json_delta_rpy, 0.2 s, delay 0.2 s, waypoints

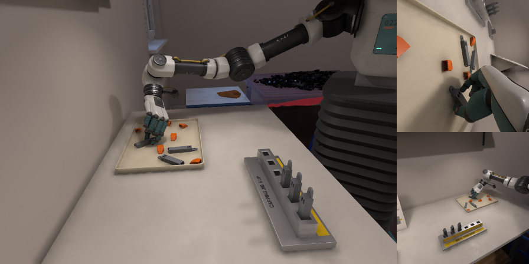R 545 -578 19, 50 -15 -85, 29 96 0, 15, tips 15 26 124, 15 68 125, 6 43 74, -10 40 66, -21 39 60. Base. Camera 993 -53 366, -72 -53 -44, -58 82 -4

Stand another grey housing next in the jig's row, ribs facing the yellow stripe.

{"arm": {"position": {"x": 0.0, "y": 0.1, "z": 0.1}, "rotation": {"roll": 0.0, "pitch": 0.0, "yaw": -0.5}, "grip": 0.05, "thumb": {"thumb_x": -0.1, "thumb_y": 7.2, "thumb_z": 0.0}, "index": {"index_x": 0.1, "index_y": -6.8, "index_z": 0.1}, "middle": {"middle_x": -0.4, "middle_y": 0.1, "middle_z": -0.5}, "ring": {"ring_x": -0.1, "ring_y": -0.9, "ring_z": -1.1}, "little": {"little_x": -0.7, "little_y": 0.9, "little_z": -1.2}}, "base": {"forward": 0.1, "left": 0.2, "turn_left": 0.0}}
